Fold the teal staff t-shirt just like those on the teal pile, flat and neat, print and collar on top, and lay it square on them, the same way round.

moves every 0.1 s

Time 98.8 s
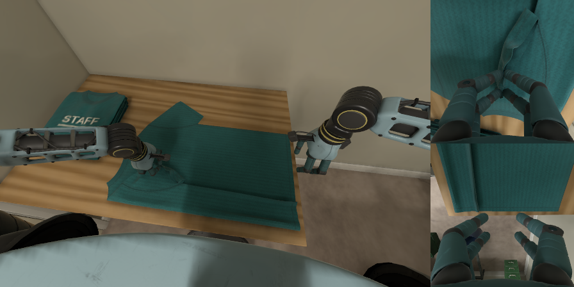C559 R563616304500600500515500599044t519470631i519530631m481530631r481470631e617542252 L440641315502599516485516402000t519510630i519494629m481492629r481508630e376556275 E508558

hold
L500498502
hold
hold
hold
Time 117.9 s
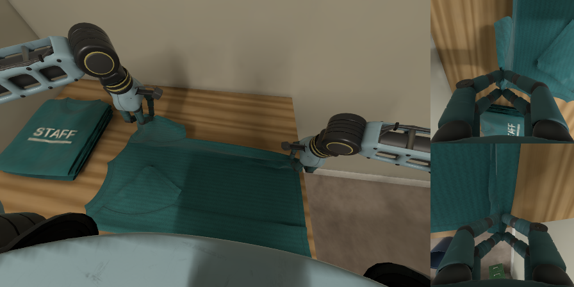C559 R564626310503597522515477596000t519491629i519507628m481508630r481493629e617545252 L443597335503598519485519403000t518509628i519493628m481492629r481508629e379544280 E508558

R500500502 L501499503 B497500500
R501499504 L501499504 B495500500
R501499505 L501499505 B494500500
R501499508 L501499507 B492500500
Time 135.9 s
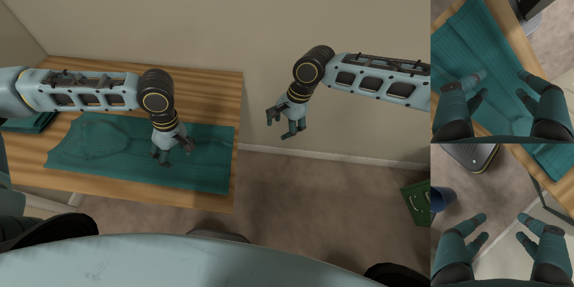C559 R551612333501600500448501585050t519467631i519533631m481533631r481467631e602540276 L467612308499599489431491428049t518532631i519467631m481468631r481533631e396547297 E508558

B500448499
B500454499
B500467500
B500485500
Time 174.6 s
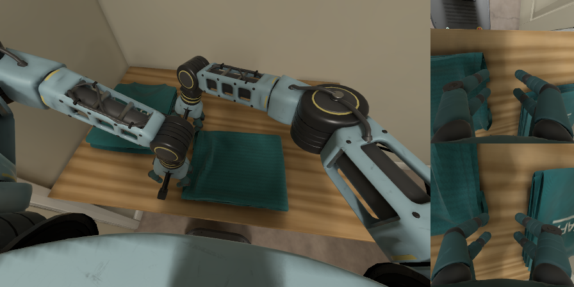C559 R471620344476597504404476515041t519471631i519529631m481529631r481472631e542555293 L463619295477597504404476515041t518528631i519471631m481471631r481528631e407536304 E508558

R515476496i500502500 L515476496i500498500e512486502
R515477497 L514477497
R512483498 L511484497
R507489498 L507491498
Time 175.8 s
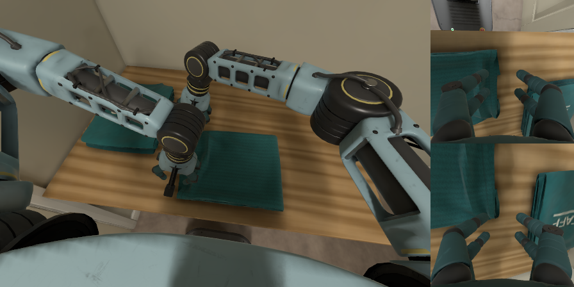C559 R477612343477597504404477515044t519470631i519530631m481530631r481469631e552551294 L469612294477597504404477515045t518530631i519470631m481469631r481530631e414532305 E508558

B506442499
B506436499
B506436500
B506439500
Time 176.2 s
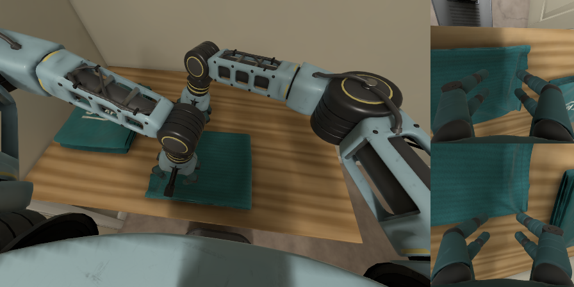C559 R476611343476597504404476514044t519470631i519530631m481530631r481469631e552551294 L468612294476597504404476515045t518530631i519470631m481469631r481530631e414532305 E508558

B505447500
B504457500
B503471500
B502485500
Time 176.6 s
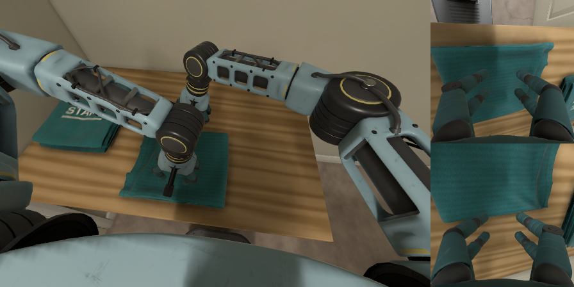C559 R475611343476597504404475514044t519470631i519530631m481530631r481469631e547551295 L467611294476597504404476515045t518530631i519470631m481469631r481530631e409532305 E508558

hold
hold
hold
hold
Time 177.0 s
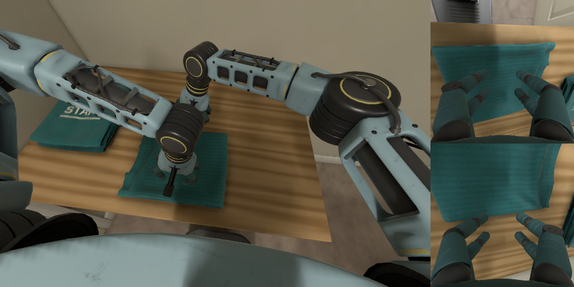C559 R476612343477597504404476514044t519470631i519530631m481530631r481469631e550551294 L468612294477597504404476515045t518530631i519470631m481469631r481530631e412532305 E508558

L503499499
hold
hold
hold
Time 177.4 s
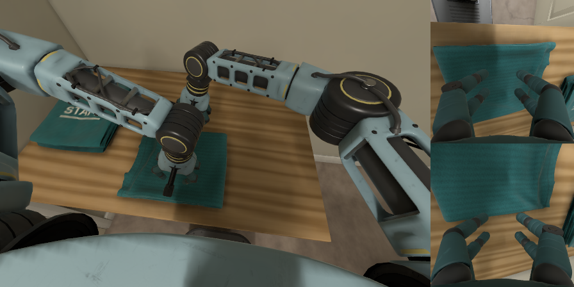C559 R475612343476597504404476514044t519470631i519530631m481530631r481469631e549551295 L468612294477597504404476515045t518530631i519470631m481469631r481530631e410532305 E508558

R512499496 L500499502
R524499492 L501498505
R537499488 L502497508
R543499486 L503496509
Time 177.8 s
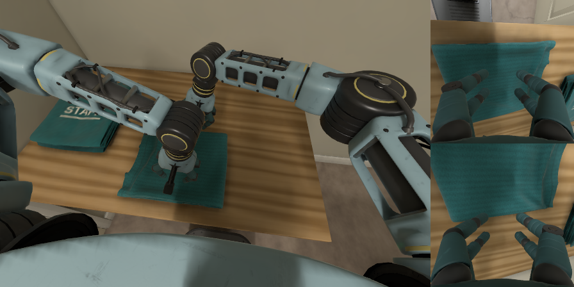C559 R481612341476597504404476514044t519470631i519530631m481530631r481469631e556551295 L468611295477597504404476515045t518530631i519470631m481469631r481530631e411532305 E508558

R547499484 L502496509
R548499482e551496491 L501497509500499501500
R549500480e552495488 L500498513
R550500478499500501500e551495485 L500499518
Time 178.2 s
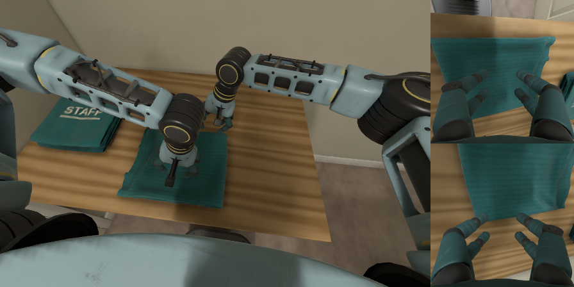C559 R493611337476597504404476514044t519470631i519530631m481530631r481469631e572549292 L468610298476597504404476514045t518530631i519470631m481469631r481530631e410532305 E508558

R549501477 L500500524
R547501475 L501500528
R543503474 L502501531
R539503473 L503501533
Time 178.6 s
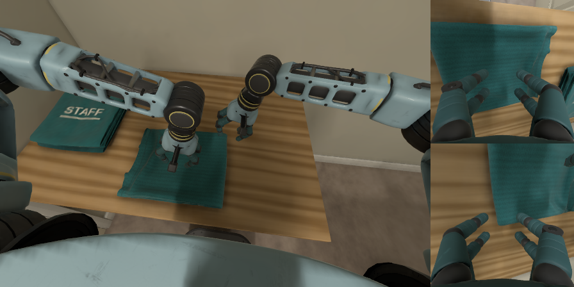C559 R510612329475597504404474515044t519470631i519530631m481530631r481469631e588549286 L468611307476597503404476514045t518530631i519470631m481469631r481530631e409532305 E508558

R535504472 L505502534
R530504470500500500500 L507503534501500501500
R524505469 L510504533e516501507
R518506469 L513504532
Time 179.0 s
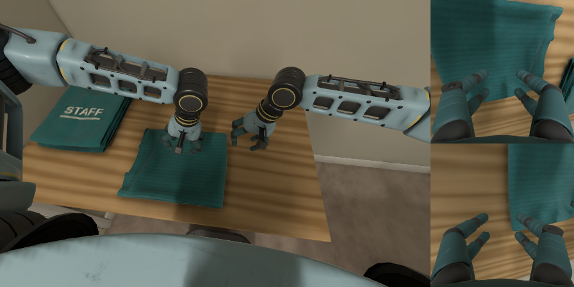C559 R520613320475597505405474515044t519470631i519530631m481530631r481469631e598549278 L471612318475597503404475514045t518530631i519470631m481469631r481530631e412534306 E508558

R511507469 L517505530
R505507468499499501500e514499487 L520507528
R499508468e510500490 L523508525501501501500
R494508468 L525509522
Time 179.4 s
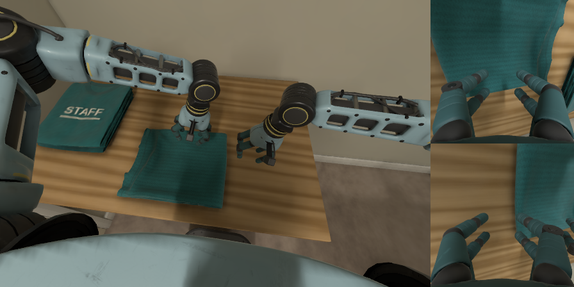C559 R522616310474596504405474514044t519470631i519530631m481530631r481469631e603549273 L476614328474597503404474514045t518530631i519470631m481469631r481530631e420535309 E508558

R488508469 L528510518
R483509469 L531511514
R478509469 L533511510501500500500
R475509470500500501500 L534512507
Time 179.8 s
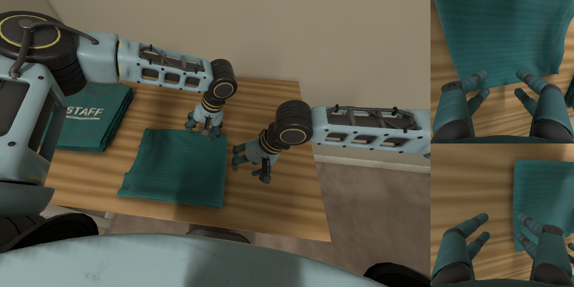C559 R518618301474596504405474514044t519470631i519530631m481530631r481469631e603551274 L486617333473596504405473514045t518530631i519470631m481469631r481530631e431538312 E508558

R472509471 L535512504
R470509473 L535511501e536511501
R469508474 L534511499e535509499
R469508477 L532510497501500500500
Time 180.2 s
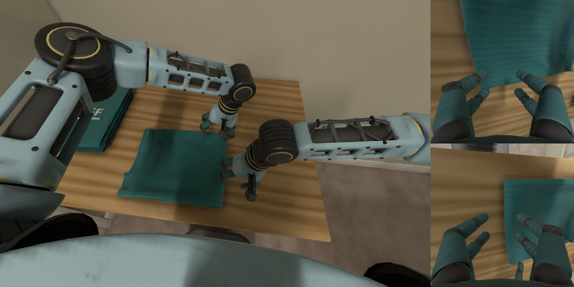C559 R510621293473596504405473514044t519470631i519530631m481530631r481469631e597553279 L495620334473596504405473514045t518530631i519470631m481469631r481530631e442542312 E508558

R471507479 L529510496
R474506482 L525508496
R482504487 L518505497
hold
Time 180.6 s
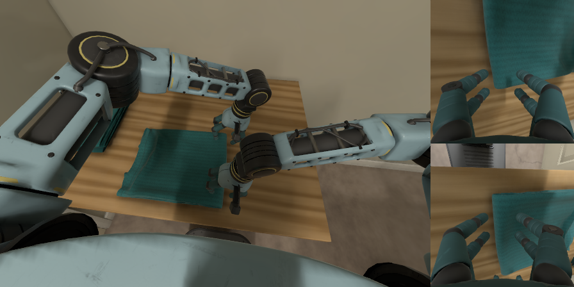C559 R500623287473596504405473514044t519470631i519530631m481530631r481469631e590556284 L505623333472596504405472514045t518530631i519470631m481469631r481530631e451545311 E508558

hold
R498500498
L499500499
L499500499
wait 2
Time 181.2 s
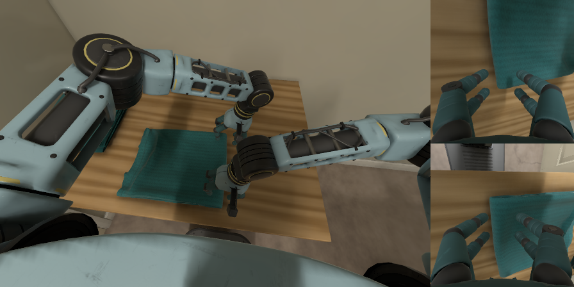C559 R499624286473596504405473514044t519470631i519530631m481530631r481469631e589556284 L506624333473596504405472514045t518530631i519470631m481469631r481530631e452545311 E508558

R499500500 L498500499
R498500500
hold
hold
hold
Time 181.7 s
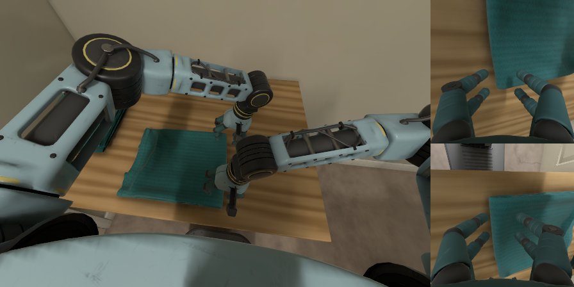C559 R499624286473596504405473514044t519470631i519530631m481530631r481469631e589556284 L506624333473596504405473514045t518530631i519470631m481469631r481530631e451545311 E508558

hold
R500505499i500499500m500499500r500501500e500500500 L499504499500500501500t500499500i500501500m500501500r500499500
R500510499500500501500t500501500e501502499 L498509499
R499514499t500505499i500493499m500493499r500507499 L497514498t500496500i500507499m500507499r500493499
R499516499500500502500t500501500i500499500m500499500r500501500 L497516498500500501500t500499500i500501500m500501500r500499500
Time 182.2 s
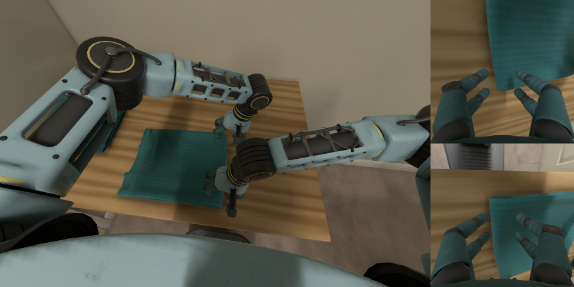C559 R499626286472596504405472514043t519470631i519530631m481530631r481470631e588557284 L506626333472596504405472514043t518530631i519470631m481470631r481530631e452547311 E508558

R499516499501500502500t500506499i500491498m500491498r500509498 L496516498500500502500t500494499i500509498m500509498r500491498
R499516499t500501500i500499500m500499500r500501500 L497516499t500499500i500501500m500501500r500499500
R499516499501500502500t500500501i500501500m500500501r500499500 L497516499i500499500m500499500r500501500
R499516499t500498501i500503501m500503501r500497501 L497516498501500501500i500497501m500497501
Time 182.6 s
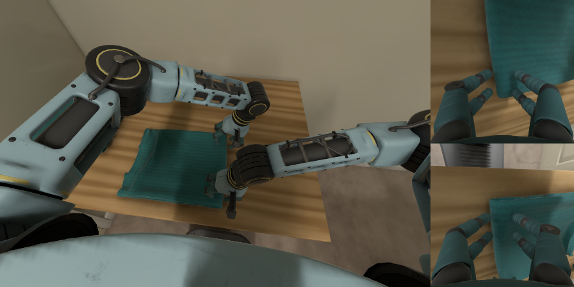C559 R499632286470595504406470514034t519474631i519525630m481525630r481475630e589560284 L505632333470595504406470514035t518526631i519475630m481475631r481525630e453550311 E508558

R499514499 L497513498
R498510500 L498510499
R498507500 L498507499
R498506499 L498506499
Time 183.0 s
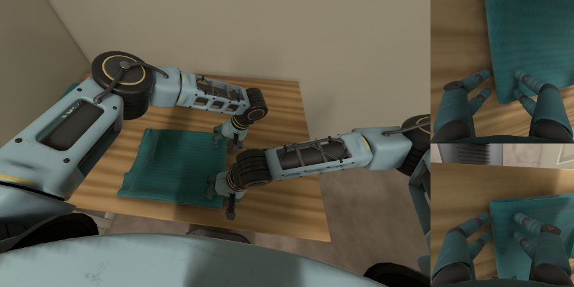C559 R498636287469595505406469514038t519473631i519527631m481527631r481473631e588563283 L504636333470595505406469514038t518527631i519473631m481473631r481527631e454552310 E508558

R499506499 L498505499
R499506499 L498505499
L499504499
hold
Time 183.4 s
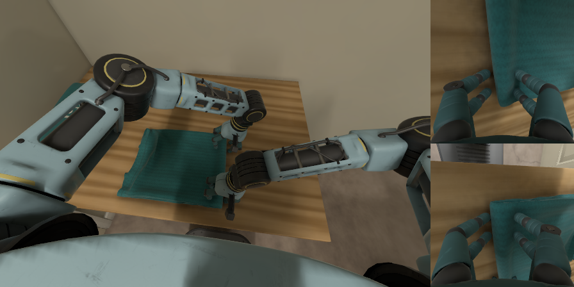C559 R498637287469595505406469514038t519473631i519527631m481527631r481473631e588564283 L504637333470595505406469514038t518527631i519473631m481473631r481527631e454553310 E508558

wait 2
Rt500501500i500499500m500499500r500501500 Li500501500m500501500
Rt500505499i500493499m500493499r500507499 Lt500494498i500508498m500509498r500492498
Rt500509498i500486497m500486497r500514497 L498501499t500489497i500516495m500516495r500484496
Rt500509498 Lt500486496i500520494m500520494r500479494
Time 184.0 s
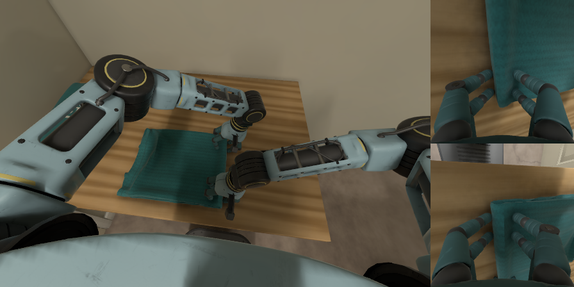C559 R498638287470595505406469514032t519476631i519524631m481524631r481476631e588564284 L504638333470595505406469514031t518524630i519477630m481477630r481524630e454553310 E508558

Rt500504500i500493499m500494499r500506499 Lt500491498i500513496m500512496r500487496
Rt500502500i500498500 Lt500497500i500504500m500504500r500495499
R499500499i500500501r500499501 Lt500499501m500500501r500498500
Rt500499501i500501501m500501501r500498501 Lt500501501i500497502m500497502r500501501
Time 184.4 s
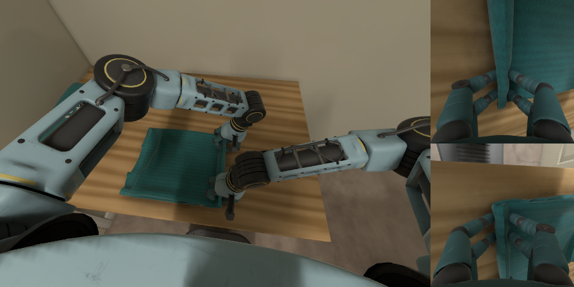C559 R498638287469595505406469514019t519482630i519517630m481517630r481483630e588564284 L504638333470595505406469514011t518515629i519488628m481488628r481514628e454553310 E508558

Rt500496501i500504501m500504501r500495501 L499500500t500505502i500492502m500492502r500506502
Rt500495501i500506501m500506501r500493501 Lt500508502i500489503m500489503r500509503
Rt500495500i500506501m500506501r500494501 Lt500508502i500490502m500490502r500509502
Rt500497500m500505501 Lt500505501
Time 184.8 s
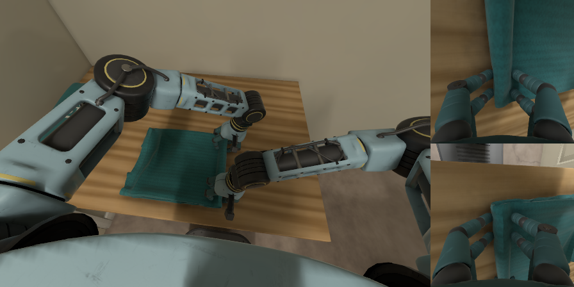C559 R498638287469595505406469514029t519477631i519523631m481522631r481477631e588564284 L504638333470595505406469514028t518523631i519479631m481478631r481522631e454553310 E508558

Rt500499500i500501500m500501500r500500501 Lt500500501i500498501m500499501r500501501
Ri500498500m500499500r500501500 L499500499t500499500
Rt500505499i500490498m500490498r500509498 Lt500496499i500505499m500505499r500495499
Rt500511497i500483495m500483495r500516495 Lt500492498i500512497m500512497r500488497
Rt500515495i500477491m500477491r500522491 Lt500489497i500516495m500516495r500484495
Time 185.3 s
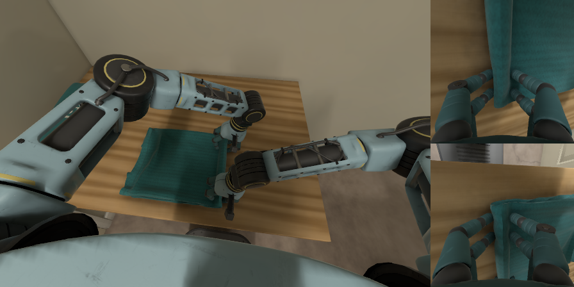C559 R498638287470595505406469514024t519479630i519519630m481519630r481481630e588564284 L504638333470595505406469514026t518521631i519480631m481480631r481521631e453553310 E508558

R499500499t500514495i500479491m500480491r500520491 L499500499t500491497i500514495m500514495r500486495
Rt500508498i500489496m500488496r500511496 L499500499t500494499i500507498m500507498r500492498
Rt500502501i500495499m500494499r500505499 Lt500498500i500502500m500502500r500496499
R499501499
Rt500502500 L498501499i500502500m500502500r500497499
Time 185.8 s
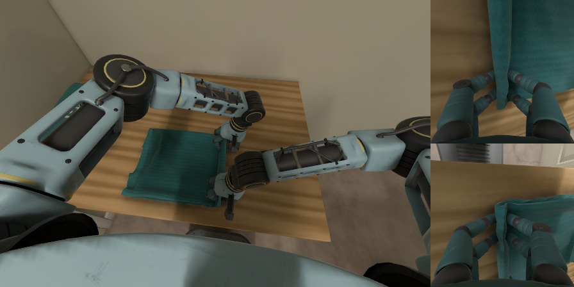C559 R498638287469595505406469514008t519487629i519511629m481512629r481489628e588564284 L503638333470595505406469514009t518514629i519489629m481488629r481513629e453553310 E508558

R499502499t500504499m500493497r500507498 L498502499t500498500i500503500m500503500r500496499
R499502499t500506498i500491496m500490496r500509497 L497502499t500494498i500509497m500509497r500490497
Ri500491497m500491497 Lt500492497i500512495m500512495r500487495
Rt500504499i500492497r500508498 Lt500493498i500510496m500510496r500489496
Ri500494498m500493498r500506499 Lt500496499i500506498m500507498r500493498
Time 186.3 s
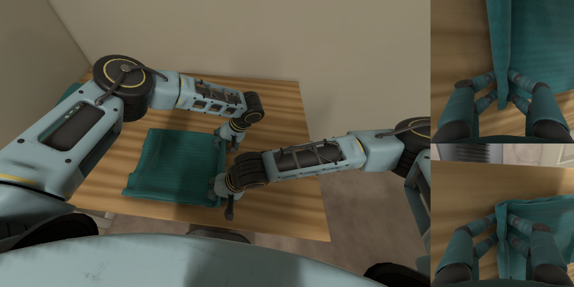C559 R498638287469595505406469514006t519488629i519511629m481512629r481489629e587564284 L503638333470595505406469514006t518512629i519490629m481490629r481512629e453553311 E508558

Rt500507497i500487494m500486494r500512495 Lt500492498i500512495m500512495r500487495
R499501500t500511496i500482492m500481492r500517492 Lt500490496i500515493m500515493r500484493
Rt500517492i500474485m500473484r500526485 L498501500t500484493i500524487m500524487r500475487
Rt500517492i500473484m500472483r500527484 Lt500483492i500525486m500525486r500474486
Rt500517491i500472483m500471482r500528483 Lt500482491i500527484m500527484r500472483
L499501499t500482490i500528483m500528483r500471482
R500502499 L500501499
R501502499 L501501499
hold
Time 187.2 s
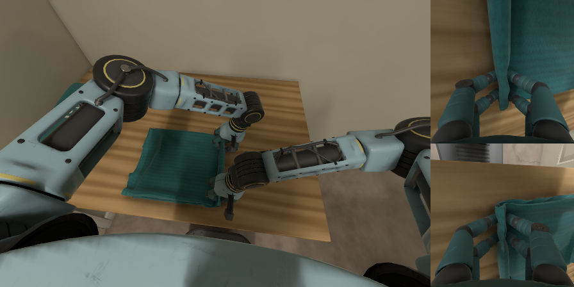C559 R498638287469595505406469514003t519490629i519509629m481511629r481490629e588565284 L503638333470595505406469514003t518511629i519491629m481491629r481511629e453554311 E508558

R502502499 L502502499
hold
hold
hold
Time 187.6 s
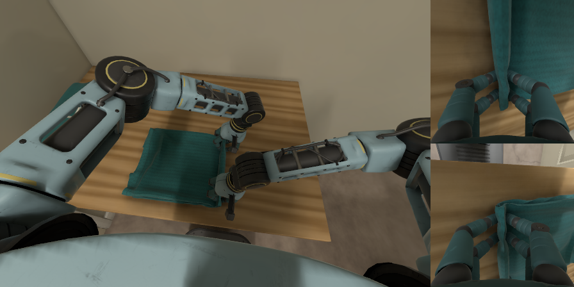C559 R498639287469595505406469514003t519490629i519509629m481511629r481490629e588565283 L504639333469595505406469514003t518511629i519491629m481491629r481511629e454554311 E508558

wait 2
R499495499500498499500 L499494500499498499500
R497488499500496498500 L497487501499497498500
R494479499499496497500 L494478501499496497500e488485504
R492473499499497496500 L491473501500497496500
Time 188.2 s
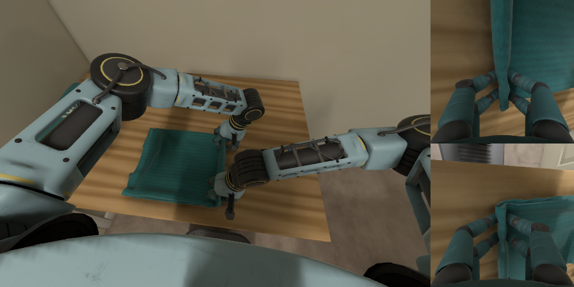C559 R498636287470595504405470511003t519490629i519509629m481511629r481490629e587563284 L503636333471596503405471512003t518511629i519491629m481492629r481511629e452552311 E508558

R489468499499499495500 L489468501500498496500
R488466501500499495500e483477512 L487465501500499495500
R486464502500499495500e481477512 L486463502499500495500
R486463503500499494500 L484462502499500495500
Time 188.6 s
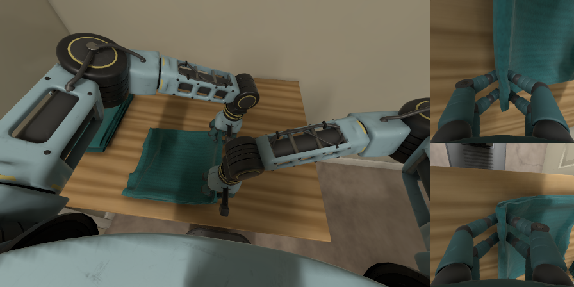C559 R494625287475597503404475510003t519490629i519509629m481511629r481490629e582556288 L499625334476597503404476510003t518511629i519491629m481492629r481511629e444545312 E508558

R484462502499499493500 L482462503499499494500
R483462503499499493500 L481461503499499494500
R481462503499499493500 L480462504499499493500
R480463504500499493500 L479463505499499493500
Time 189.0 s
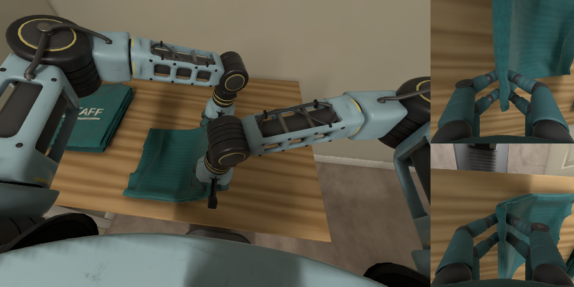C559 R490613288482598502402482510003t519490629i519509629m481511629r481490629e575550291 L494613335483598502402482510003t518511629i519491629m481492629r481511629e433539312 E508558

R480465504500499493500 L478465505499498493500e467484493
R480467505500498493500 L477467505499498493500
R480469505499498493500 L477469505499498493500
R480472505499498493500 L478471505500499493500
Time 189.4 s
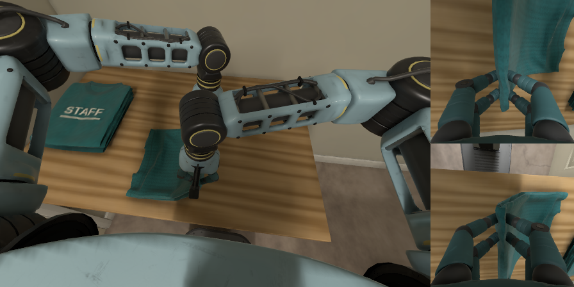C559 R484603290490600501401490508003t519490629i519509629m481510629r481490629e565544294 L487603337491600501401491508003t518510629i519491629m481492629r481511629e422534309 E508558

R481475504500499493500 L479474505500499494500
R482477504500499494500 L481477506500499494500t500482491
R485481504500499495500 L483481505499499495500
R487484504500499496500 L486484504499499496500
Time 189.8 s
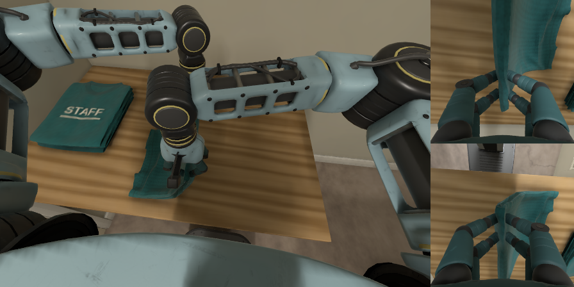C559 R478595292497600500400497507003t519490629i519509629m481510629r481490629e556540294 L481595339498600500400498507003t518510629i519491629m481491629r481511629e414533306 E508558

R492490502500499497500 L490489502
L495494500500499499500
hold
L501499499
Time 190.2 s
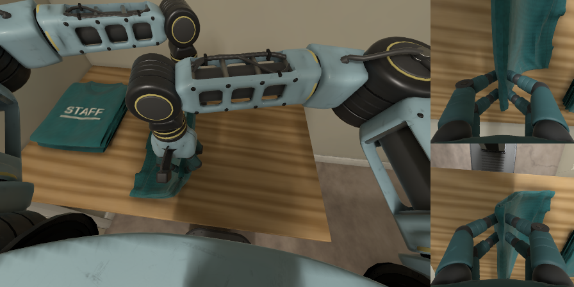C559 R476593293500600500400500506003t519490629i519509629m481510629r481490629e552539294 L479593340500600500400500506003t518510629i519491629m481491629r481511629e411532305 E508558

hold
hold
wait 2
R502499498 L502499499
hold
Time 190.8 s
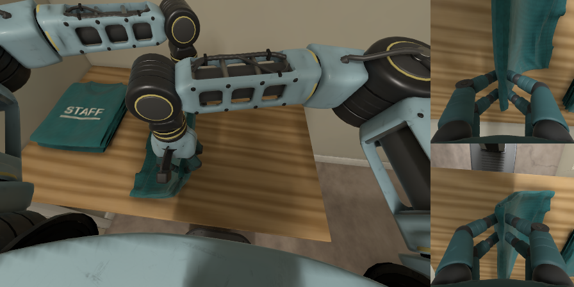C559 R476593293500600500400500506003t519490629i519509629m481510629r481490629e552539294 L479593340500600500400500506003t518510629i519491629m481491629r481511629e411532305 E508558

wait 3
L501499499
R501498499 L501498499
R501495499e500493500 L501494499e501494500
R501489499e500487500 L501489499e501488500
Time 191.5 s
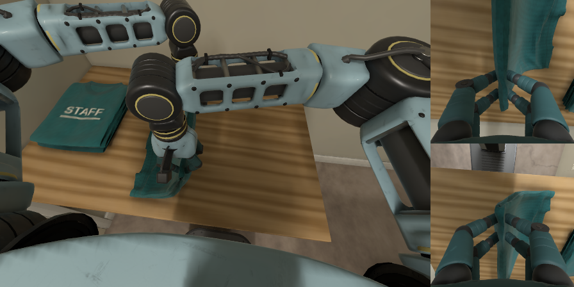C559 R476593293500600500400500506003t519490629i519509629m481510629r481490629e552538294 L479593340500600500400500506003t518510629i519491629m481491629r481511629e411532305 E508558

R501483498e500481500 L501482499e501481500
R501476498e500476500 L501476498e501476500
R501470498e500472500 L501469498e501472500
R501464499e500468500 L501464498e501469500
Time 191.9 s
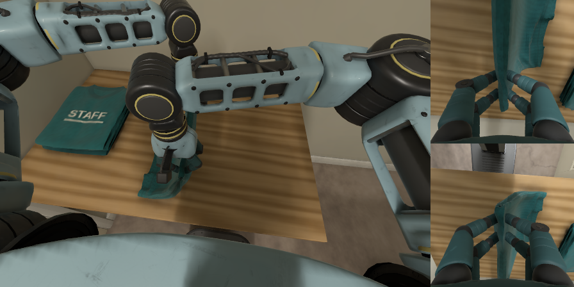C559 R476592293500600500400500506003t519490629i519509629m481510629r481490629e552538294 L479592340500600500400500506003t518510629i519491629m481491629r481511629e411532305 E508558

R501464499e500468500 L501463499e501469500
R501466499e500469500 L501466499e501470500
R501470498e500472500 L501470499e501472501
R501470498e500471500 L501470499e501471500
